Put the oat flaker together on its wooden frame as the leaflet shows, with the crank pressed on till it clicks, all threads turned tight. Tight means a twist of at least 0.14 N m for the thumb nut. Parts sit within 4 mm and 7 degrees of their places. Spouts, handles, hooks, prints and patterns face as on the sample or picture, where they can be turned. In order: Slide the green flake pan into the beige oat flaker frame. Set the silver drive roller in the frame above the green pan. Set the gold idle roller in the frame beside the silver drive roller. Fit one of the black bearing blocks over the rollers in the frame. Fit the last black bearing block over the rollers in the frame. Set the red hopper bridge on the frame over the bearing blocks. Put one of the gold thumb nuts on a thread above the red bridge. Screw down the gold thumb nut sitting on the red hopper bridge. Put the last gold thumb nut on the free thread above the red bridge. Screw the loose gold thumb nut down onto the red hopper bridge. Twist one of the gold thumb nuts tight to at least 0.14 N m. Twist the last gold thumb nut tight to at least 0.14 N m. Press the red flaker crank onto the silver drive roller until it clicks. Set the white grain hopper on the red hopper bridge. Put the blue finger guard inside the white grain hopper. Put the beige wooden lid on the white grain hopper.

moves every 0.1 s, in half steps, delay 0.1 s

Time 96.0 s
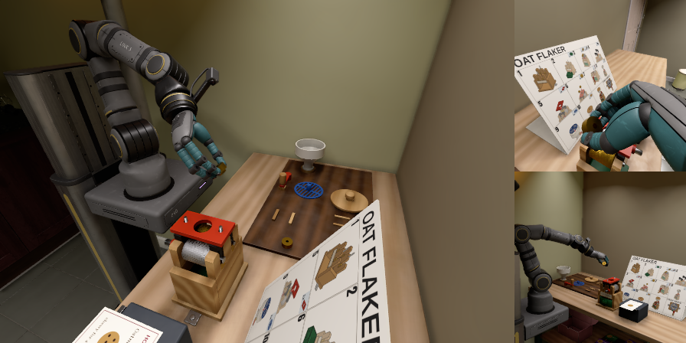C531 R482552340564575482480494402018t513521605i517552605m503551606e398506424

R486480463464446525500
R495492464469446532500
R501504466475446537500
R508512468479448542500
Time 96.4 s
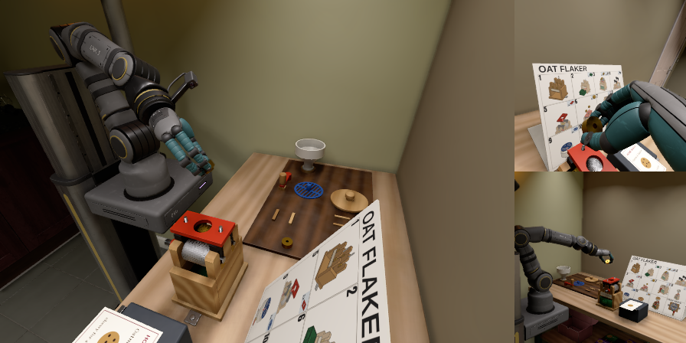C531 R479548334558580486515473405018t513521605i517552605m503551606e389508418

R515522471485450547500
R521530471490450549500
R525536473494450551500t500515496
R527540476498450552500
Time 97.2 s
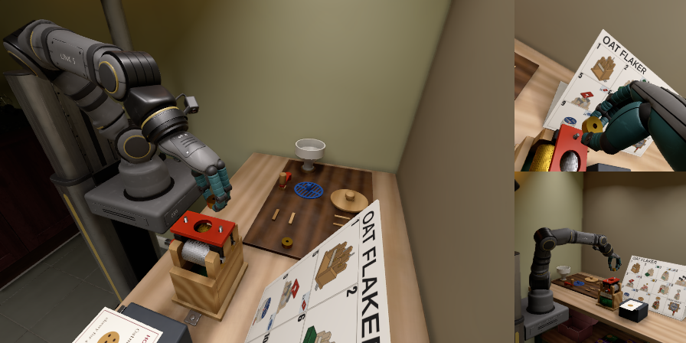C531 R484560326509600501576494435018t513521605i517552605m503551606e392509386

R505536491501486512500e516506475
R501530494
R500518497
hold
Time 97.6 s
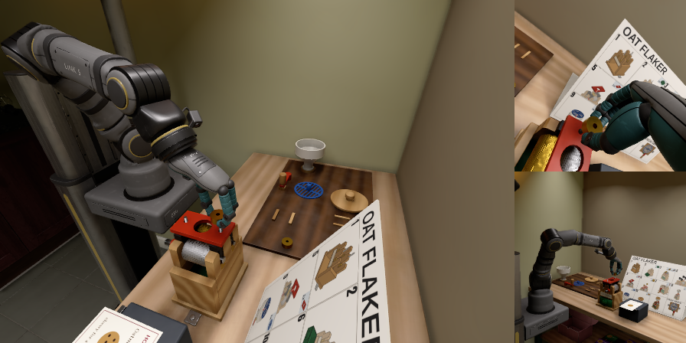C531 R485566324502600503581500442018t513521605i517552605m503551606e396510380

hold
hold
R502502499502500499500
R502504499503500498500
R502506499
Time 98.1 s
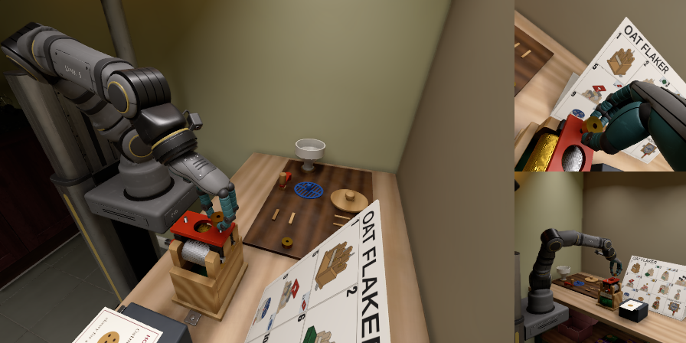C531 R485567324502600503581500442018t513521605i517552605m503551606e396510380

R502506499502502499500
R503506500500506500500
R503506500500514500500
R500506500500530500500
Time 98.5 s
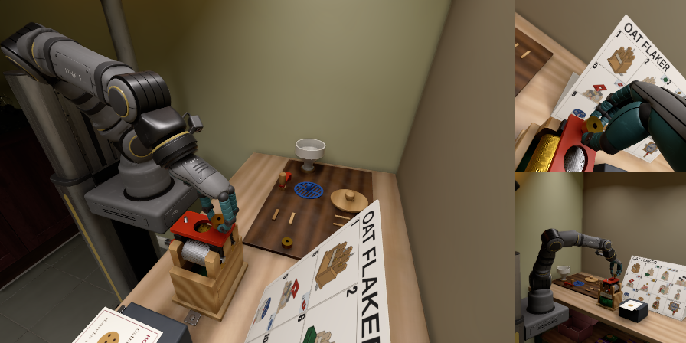C531 R485568324503600504580500440018t513521605i517552605m503551606e397510379

R500504500500548500500
R500506500500568500500
R500508500500582500500
R500510500500590500500
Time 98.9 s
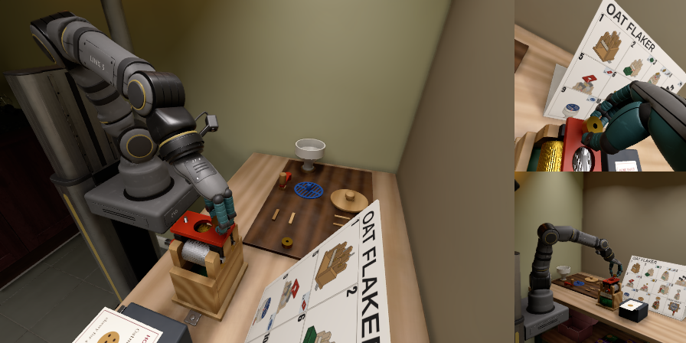C531 R485569324504600503557500418018t513521605i517552605m503551606e404505389

R500508500500590500500
R500504500500578500500
R500500500500562500500
R500500500500536500500
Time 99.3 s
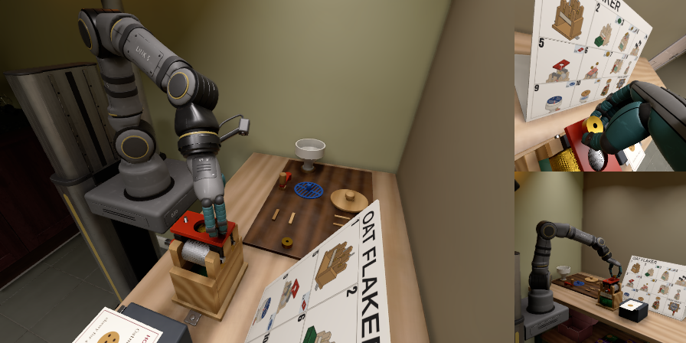C531 R485570324505600500510500400018t512521604i517553605m503551606e420502400

hold
R500500500500504500500
hold
hold
R500502500t500511497i500493497m500496498
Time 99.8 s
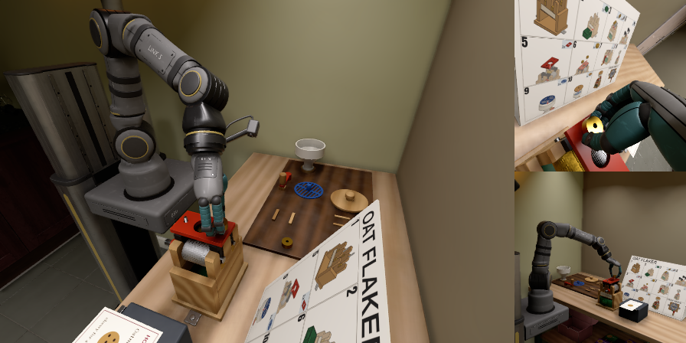C531 R485570324505600500499500400018t512521604i518553605m503551606e424502402

Rt500504499i500497499m500499499
Rt500499500i500501500m500501500
Rt500499500i500501500m500501500
Rt500498500i500502500m500502500
R500500500500502500500t500498500i500502500m500502500
R490500497500510500500t500495500i500506500m500507500
R477500493500520500500t500490500i500511500m500513500
R460500478500526500500t500486500i500515500m500517500
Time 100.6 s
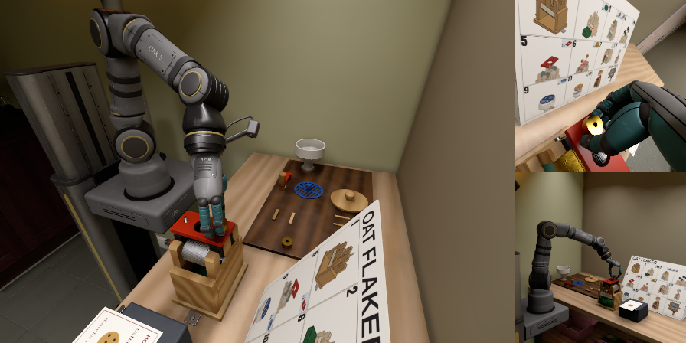C531 R484570324505600500497500400026t512518605i518557605m503555606e424502402

R452500464500528500500i500512500m500514500
R464500450500528500500t501495500e557510514
R484500449500528500500i500503500
R507500482498528501500
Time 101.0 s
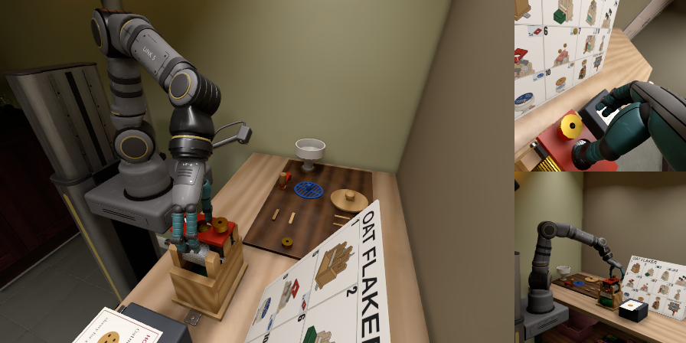C531 R477570319505600499480500402055t512505605i518572605m503573606e427503403

R520500520498526501500
R533500533500518500500
R543498523500510500500t501499500
R546500494
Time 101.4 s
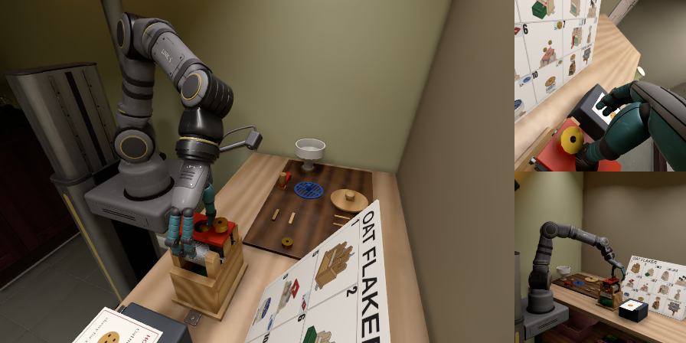C531 R479570319505600498466500406054t511506605i518573605m503574606e436505406

R539500472t504500500
R517502457t505502500
R492500453t504504501
R470500465t502505501
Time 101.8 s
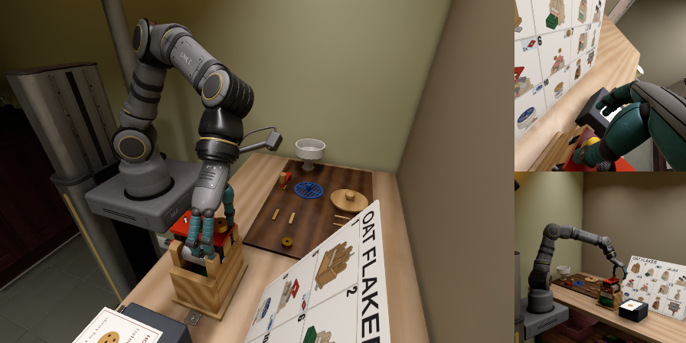C531 R485570318504600498464499407059t512502604i518573605m503574606e444509405

R457500483t500505500
R456500509t497504500
R466500531
R490500543t495499500
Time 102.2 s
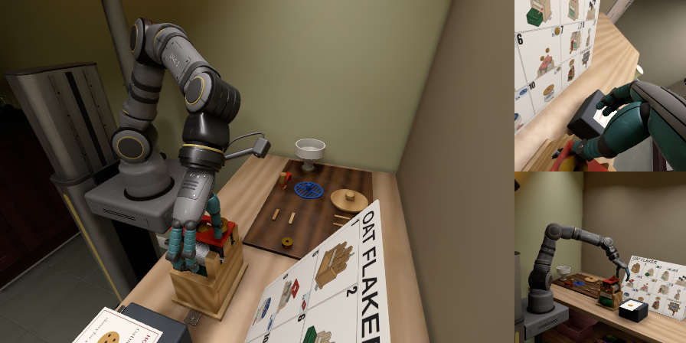C531 R479570313505600498464500407053t517508605i518573605m503574606e442507404

R511500544
R533500530t498495500
R546500510t500494500
R546500485t502494500
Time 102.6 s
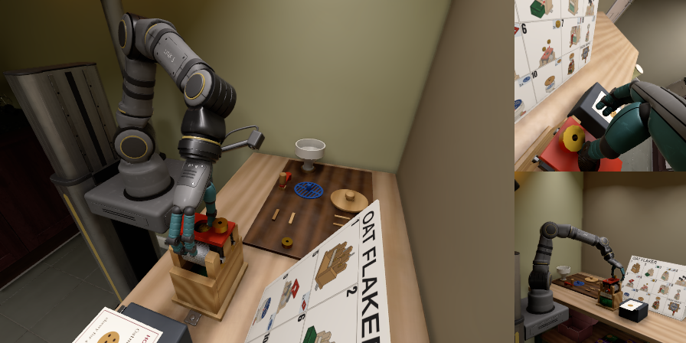C531 R479570320505600498464500407052t509509605i518573605m503574606e437505406

R537502466t506498500
R510502454t506501500
R486502455t505504500
R464500470t502505500
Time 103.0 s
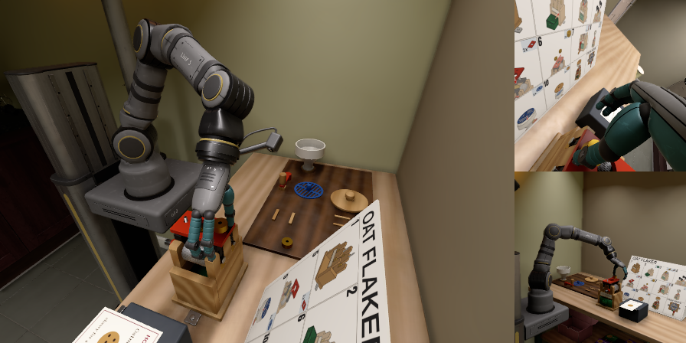C531 R485570316504600498464500407061t513500604i518573605m503574606e445509405

R454498490t499506500
R458498517
R471500538t495502500
R497502545t495499500
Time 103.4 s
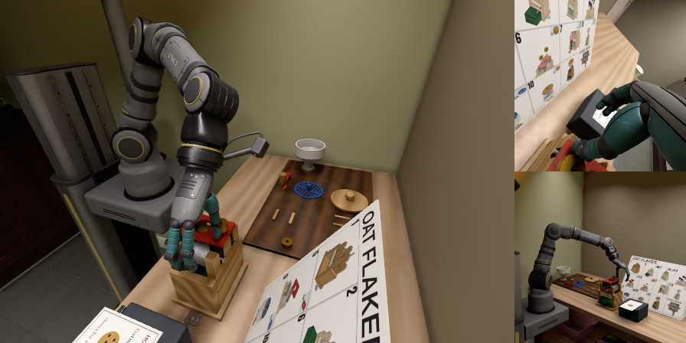C531 R479570313505600498464500407053t517508604i518573605m503574606e441507404

R520502542t496496500
R541502524t498495500
R548500503t500494500
R541500478t503495500
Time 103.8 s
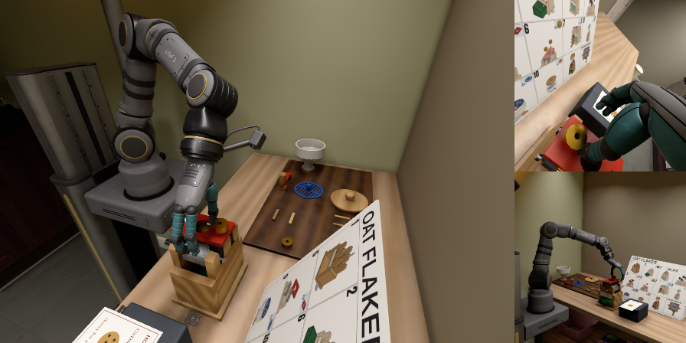C531 R480570320505600498464499407053t509508604i518573605m503574606e437505406

R527502459t505499501
R499502453t505502501
R477500457t504504501
R460500478t502506501
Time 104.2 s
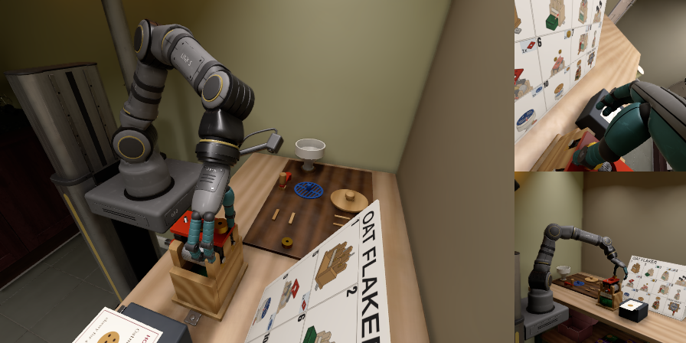C531 R485571315504600498464500407061t513500604i518573605m503574606e445509404

R453500498t498506500
R460500523t495505500
R476500541t493501499
R504502545t494498499
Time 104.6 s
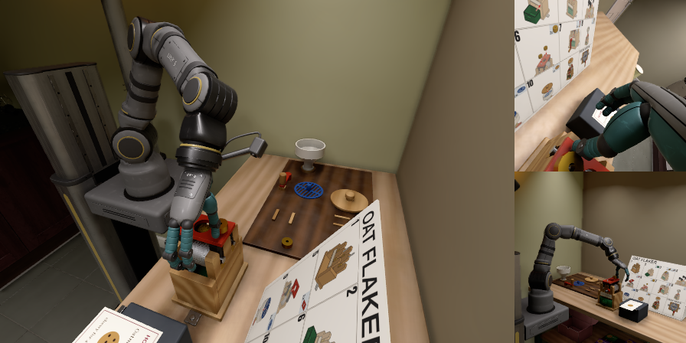C531 R478570313505600498464500407052t517509605i518573605m503574606e441507404

R527502538t496496500
R543500517t498495500
R546500494t501495500
R538502471t504496500
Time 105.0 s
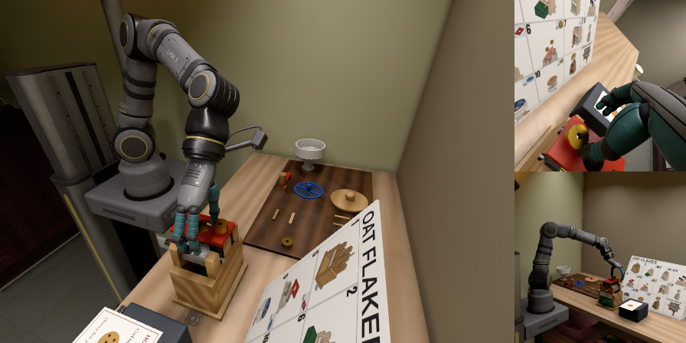C531 R481571320505600498464499407054t507507604i518573605m503574606e438506406

R523502457t506500501
R521500466t506503501
R526500488
R525500516t502504500
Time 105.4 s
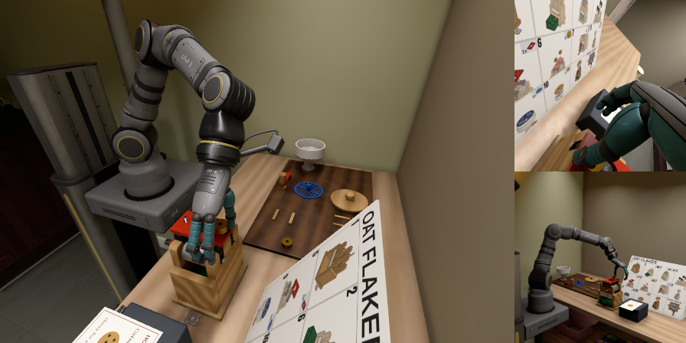C531 R486571315504600498464500407059t513501604i518573605m503574606e446509404

R513500536t500502500
R485498547t499501500
R467498549
R469500534
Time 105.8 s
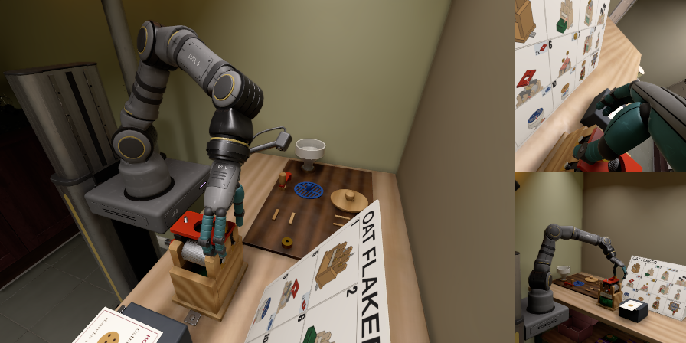C531 R488571320505600498464499407056t514505605i518573605m503574606e445509406

hold
R495500504
hold
R500500500
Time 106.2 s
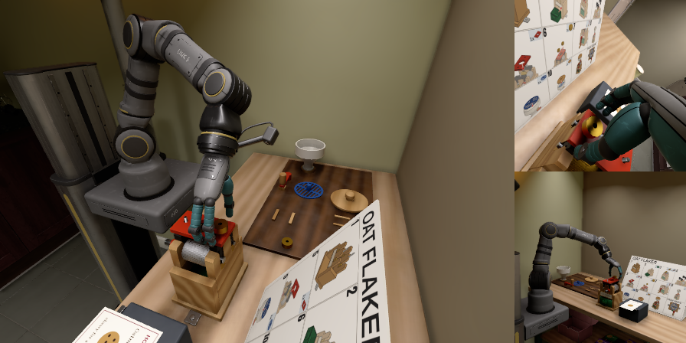C531 R484571324505600498464499407056t513505605i518573605m503574606e438506408

R499500498
R490500497
R479500493
R473500488
R478500482
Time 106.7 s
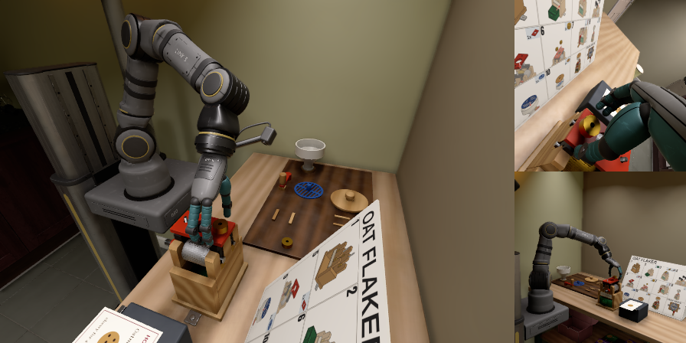C531 R483571324505600498464499407056t513505605i518573605m503574606e437505407

R503498475
R531498471
R536500462
R526502455
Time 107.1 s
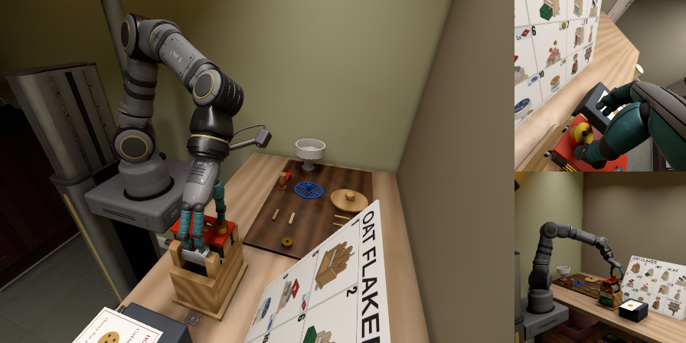C531 R482570320505600498464500407057t512504604i518573605m503574606e439506406

R497502454t501503500
R475500461t500505500
R460498481
R452498500t498505500
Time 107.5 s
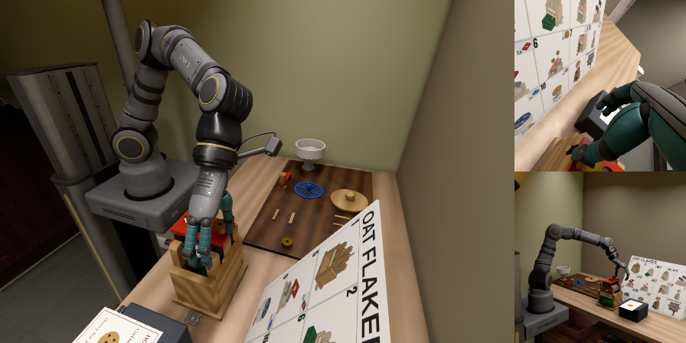C531 R484571313505600498464500407058t515503604i518573605m503574606e445509403

R460500523t495504500
R478500540t495501500
R504502545t496499500
R524502537t497497500
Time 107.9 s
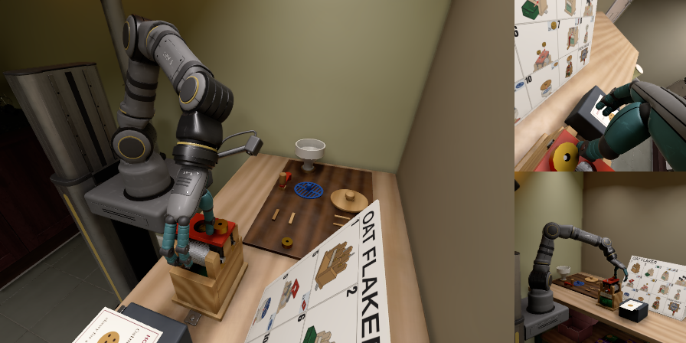C531 R478571315505600498464500407052t514509604i518573605m503574606e438506405

R539500518t500496500
R545500503t502495500
R538500506t505496501
R526502518t509497501
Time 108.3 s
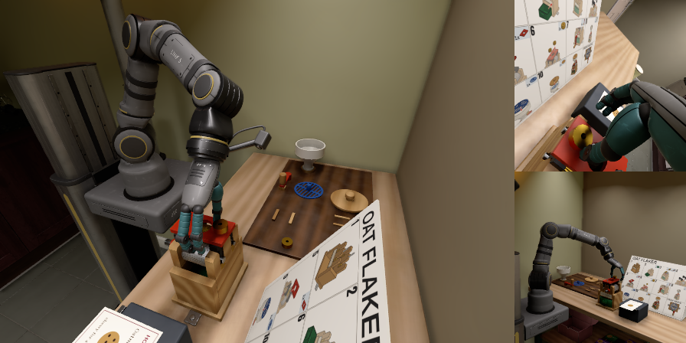C531 R482571320504600498464499407054t505507604i518573605m503574606e439506406

R508500524t508499501e495498514
R496500521t502501500
R495500514
Rt499501500
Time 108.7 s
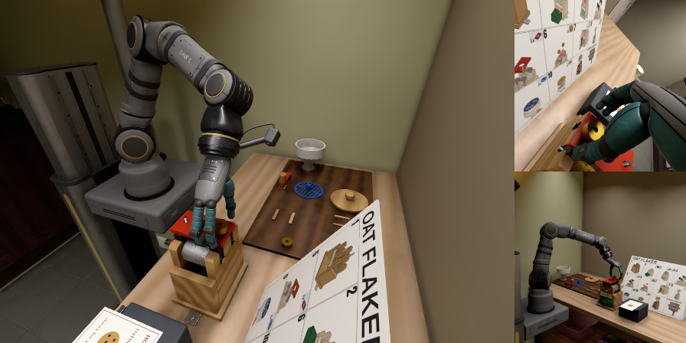C531 R485571324505600498464499407057t514504605i518573605m503574606e440506408

hold
hold
R500498497500488500500t500501500i500498500m500497500
R502498499500478500500t500503500i500496500m500495500
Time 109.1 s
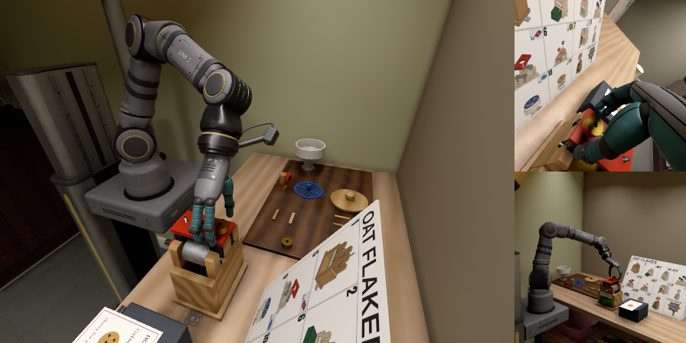C531 R484571324505600498464499407056t513505605i518573605m503574606e439506409

R502498499500466500500i500495500m500495500
R503500500500460500500t500503500i500495500m500495500
R502500499500454500500t499504500i500495500m500494500
R502500499500450500500i500495500m500494500
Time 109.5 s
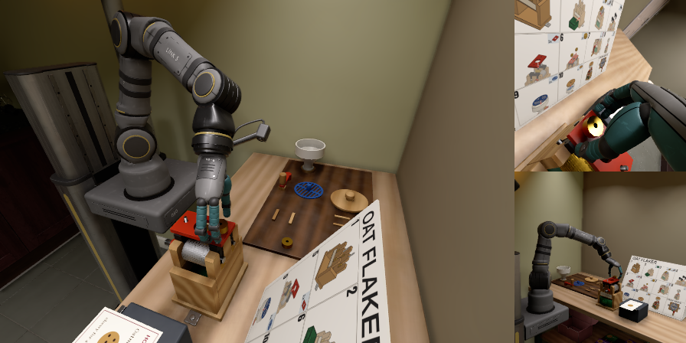C531 R485571324505600499484499401047t513508605i518567605m503567606e433504407

R500500500500450500500t500503500i500495500m500494500
R500500500500450500500t500504500i500495500m500494500
R500500500500452500500t500504500i500494500m500494500
R502500499500454500500t500504500i500494500m500494500
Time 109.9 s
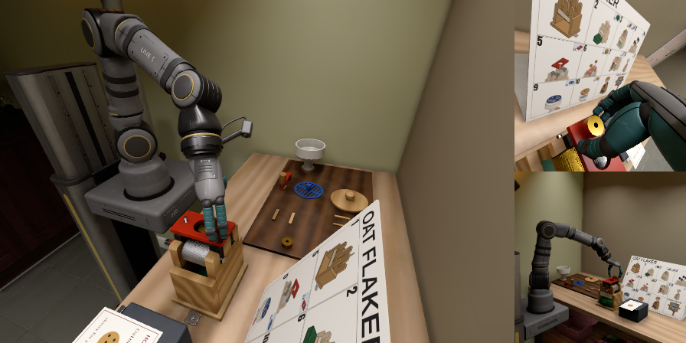C531 R485571325505600500515499401036t513512605i518561605m503560606e421502401

R502500499500458500500t500505500i500494500m500494500
R502500499500466500500t500505500i500494500m500494500
Rt500506500i500494500m500494500
R500500500502502499500t500506499i500499499m500499499
